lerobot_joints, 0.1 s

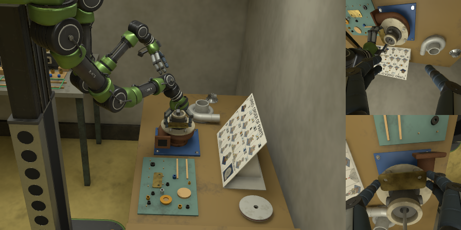R joints -52 28 57 -34 -62 -118, 488 216 146, 0 1 -100, -100 -2 0, 95, tips 0 -58 145, 12 55 146, -12 54 147. L joints 39 -11 138 0 -85 -126, 411 400 355, 51 -25 -82, 19 97 -18, 92, tips 0 56 145, 12 -54 147, -12 -54 147. Torso joints 816. Base. Camera 423 -1363 1184, 2 85 -53, 100 0 4
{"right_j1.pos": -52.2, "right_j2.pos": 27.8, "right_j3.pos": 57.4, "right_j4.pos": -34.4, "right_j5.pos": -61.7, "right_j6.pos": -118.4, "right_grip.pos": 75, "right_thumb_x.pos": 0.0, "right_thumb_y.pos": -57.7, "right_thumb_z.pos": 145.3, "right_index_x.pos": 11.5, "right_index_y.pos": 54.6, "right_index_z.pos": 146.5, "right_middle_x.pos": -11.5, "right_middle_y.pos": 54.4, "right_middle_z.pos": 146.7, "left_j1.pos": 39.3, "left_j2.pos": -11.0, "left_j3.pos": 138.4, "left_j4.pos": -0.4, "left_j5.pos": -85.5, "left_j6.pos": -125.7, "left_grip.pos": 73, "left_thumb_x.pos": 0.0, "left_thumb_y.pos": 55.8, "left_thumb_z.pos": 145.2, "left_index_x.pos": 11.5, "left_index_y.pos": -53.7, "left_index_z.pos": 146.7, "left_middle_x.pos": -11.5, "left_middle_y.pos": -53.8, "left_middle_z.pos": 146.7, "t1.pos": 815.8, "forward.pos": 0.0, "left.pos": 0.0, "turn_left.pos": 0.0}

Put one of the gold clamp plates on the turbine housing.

{"right_j1.pos": -52.2, "right_j2.pos": 28.5, "right_j3.pos": 54.0, "right_j4.pos": -35.3, "right_j5.pos": -59.5, "right_j6.pos": -116.6, "right_grip.pos": 63, "right_thumb_x.pos": 0.0, "right_thumb_y.pos": -45.4, "right_thumb_z.pos": 146.3, "right_index_x.pos": 11.5, "right_index_y.pos": 44.8, "right_index_z.pos": 146.9, "right_middle_x.pos": -11.5, "right_middle_y.pos": 43.9, "right_middle_z.pos": 147.3, "left_j1.pos": 39.2, "left_j2.pos": -11.0, "left_j3.pos": 138.4, "left_j4.pos": -0.4, "left_j5.pos": -85.4, "left_j6.pos": -125.6, "left_grip.pos": 73, "left_thumb_x.pos": 0.0, "left_thumb_y.pos": 56.3, "left_thumb_z.pos": 145.2, "left_index_x.pos": 11.5, "left_index_y.pos": -54.0, "left_index_z.pos": 146.7, "left_middle_x.pos": -11.5, "left_middle_y.pos": -54.1, "left_middle_z.pos": 146.6, "t1.pos": 815.9, "forward.pos": 0.0, "left.pos": 0.0, "turn_left.pos": 0.0}
